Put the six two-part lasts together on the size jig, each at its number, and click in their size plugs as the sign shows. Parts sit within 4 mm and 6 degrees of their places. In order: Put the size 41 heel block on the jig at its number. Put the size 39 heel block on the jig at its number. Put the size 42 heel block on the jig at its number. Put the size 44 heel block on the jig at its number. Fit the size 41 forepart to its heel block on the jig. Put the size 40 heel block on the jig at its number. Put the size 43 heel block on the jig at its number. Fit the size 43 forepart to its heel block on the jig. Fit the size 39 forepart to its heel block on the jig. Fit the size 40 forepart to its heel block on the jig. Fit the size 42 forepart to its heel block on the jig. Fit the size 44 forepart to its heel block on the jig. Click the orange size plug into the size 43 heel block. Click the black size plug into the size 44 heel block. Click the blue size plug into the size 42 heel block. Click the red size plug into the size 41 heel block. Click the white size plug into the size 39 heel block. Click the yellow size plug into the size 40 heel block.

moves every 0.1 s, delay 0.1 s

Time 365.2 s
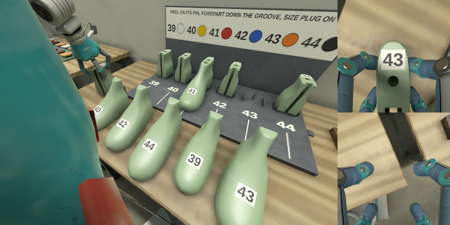C544 R614527213526595518486522404065t500460623i539500623m500539623r461500623e608455135 L433557367504593536579475556043t500527622i528500622m500471622r472500622e399444328 E551543

L510458499501501500500
L519451497501502500500
L530456496501503500500
L540466496500503499500
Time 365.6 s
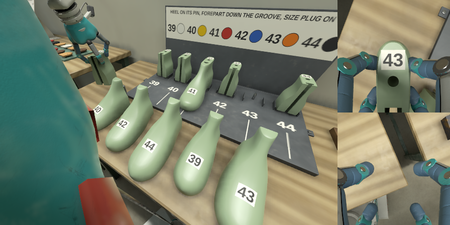C544 R614527213526595518486522404065t500460623i539500623m500539623r461500623e608455135 L441538366505593537580475554043t500527622i528500622m500471622r472500622e399434320 E551543

L546475495500503499500
L550482493500504500500
L552486492500504500500
L552487493500504500500
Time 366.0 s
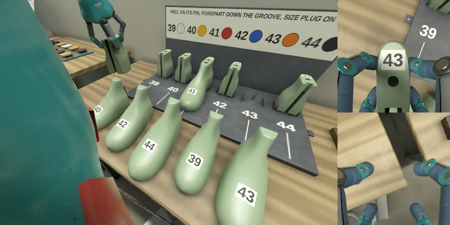C544 R614527213526595518486522404065t500460623i539500623m500539623r461500623e608455135 L463530364507593536583475550043t500527622i528500622m500471622r472500622e401441328 E551543

L552488494500504500500
L552488494500504500500
L552487493500504499500
L552487492500504499500
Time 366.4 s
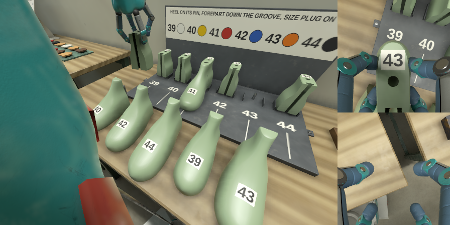C544 R614527213526595518486522404065t500460623i539500623m500539623r461500623e608455135 L486525361509593535586475545043t500527622i528500622m500471622r472500622e412456342 E551543

L552488492500504500500e544529527
L553488493501505500500e549524523
L552487493501505500500
L551487492500504500500
